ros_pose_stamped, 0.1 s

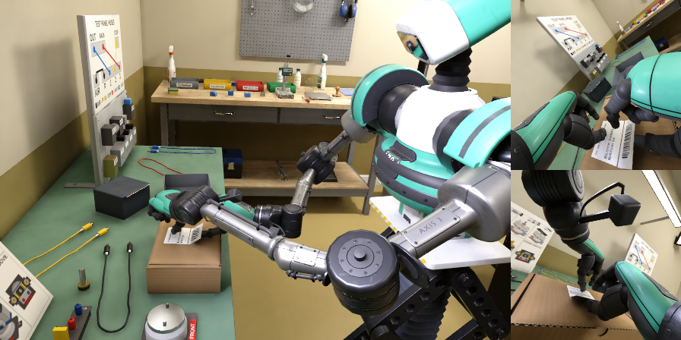R 506 -103 96, 79 -12 -60, 54 -33 77, 11, tips 15 27 125, 16 62 126, 6 44 74, -10 40 66, -22 39 59. L 574 -121 93, 18 -36 -92, -42 82 -40, 9, tips 17 -29 124, 15 -64 125, 6 -44 75, -10 -40 66, -21 -39 60. Base. Camera 512 679 570, -15 -91 -38, -99 14 6
right_pose: {position: {x: 0.5062, y: -0.1028, z: 0.0963}, orientation: {x: 0.745, y: 0.497, z: 0.329, w: 0.299}}
right_gripper: {position: 0.0107}
right_thumb: {thumb_x: 0.0152, thumb_y: 0.0273, thumb_z: 0.1245}
right_index: {index_x: 0.0156, index_y: 0.0624, index_z: 0.1256}
right_middle: {middle_x: 0.0061, middle_y: 0.0435, middle_z: 0.0743}
right_ring: {ring_x: -0.0098, ring_y: 0.0399, ring_z: 0.0659}
right_little: {little_x: -0.0215, little_y: 0.0394, little_z: 0.0593}
left_pose: {position: {x: 0.5736, y: -0.1210, z: 0.0928}, orientation: {x: -0.230, y: 0.951, z: -0.199, w: 0.049}}
left_gripper: {position: 0.0094}
left_thumb: {thumb_x: 0.0174, thumb_y: -0.0294, thumb_z: 0.1244}
left_index: {index_x: 0.0153, index_y: -0.0641, index_z: 0.1251}
left_middle: {middle_x: 0.0063, middle_y: -0.0435, middle_z: 0.0746}
left_ring: {ring_x: -0.0097, ring_y: -0.0404, ring_z: 0.0662}
left_little: {little_x: -0.0213, little_y: -0.0393, little_z: 0.0595}
base: {forward: 0.0000, left: 0.0000, turn_left: 0.000}

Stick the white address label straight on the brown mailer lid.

right_pose: {position: {x: 0.4938, y: -0.1094, z: 0.0979}, orientation: {x: 0.744, y: 0.502, z: 0.325, w: 0.297}}
right_gripper: {position: 0.0182}
right_thumb: {thumb_x: 0.0133, thumb_y: 0.0194, thumb_z: 0.1255}
right_index: {index_x: 0.0153, index_y: 0.0619, index_z: 0.1255}
right_middle: {middle_x: 0.0061, middle_y: 0.0436, middle_z: 0.0745}
right_ring: {ring_x: -0.0098, ring_y: 0.0398, ring_z: 0.0664}
right_little: {little_x: -0.0209, little_y: 0.0391, little_z: 0.0592}
left_pose: {position: {x: 0.5744, y: -0.1207, z: 0.0899}, orientation: {x: -0.230, y: 0.951, z: -0.199, w: 0.049}}
left_gripper: {position: 0.0126}
left_thumb: {thumb_x: 0.0142, thumb_y: -0.0264, thumb_z: 0.1254}
left_index: {index_x: 0.0146, index_y: -0.0641, index_z: 0.1253}
left_middle: {middle_x: 0.0063, middle_y: -0.0434, middle_z: 0.0748}
left_ring: {ring_x: -0.0102, ring_y: -0.0404, ring_z: 0.0662}
left_little: {little_x: -0.0209, little_y: -0.0385, little_z: 0.0592}
